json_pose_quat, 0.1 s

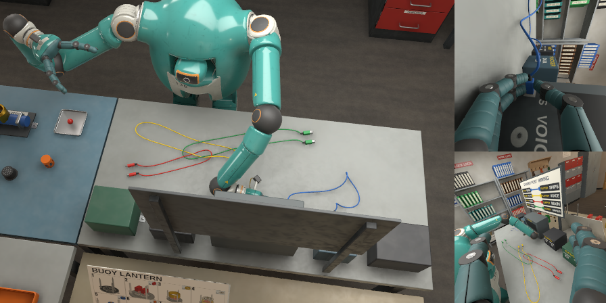R 335 -296 442, 46 88 -14, 85 -48 -22, 126, tips 0 -75 146, 12 74 147, -12 74 147. L 554 369 47, 16 97 -18, 9 16 98, 7, tips 0 12 145, 12 -11 146, -12 -13 147. Base. Camera 1054 242 1469, -44 -6 -90, -12 99 -1
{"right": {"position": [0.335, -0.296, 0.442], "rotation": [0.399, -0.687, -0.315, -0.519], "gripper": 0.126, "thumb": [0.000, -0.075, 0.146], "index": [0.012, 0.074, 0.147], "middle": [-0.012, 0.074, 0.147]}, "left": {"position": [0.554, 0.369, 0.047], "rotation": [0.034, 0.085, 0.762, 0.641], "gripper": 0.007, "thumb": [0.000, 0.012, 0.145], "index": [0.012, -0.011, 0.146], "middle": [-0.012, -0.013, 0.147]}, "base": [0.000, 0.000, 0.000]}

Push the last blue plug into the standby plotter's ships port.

{"right": {"position": [0.336, -0.296, 0.442]}, "left": {"position": [0.556, 0.370, 0.047], "rotation": [0.038, 0.086, 0.762, 0.640], "gripper": 0.018, "thumb": [0.000, 0.019, 0.145], "index": [0.012, -0.018, 0.147], "middle": [-0.012, -0.017, 0.146]}}
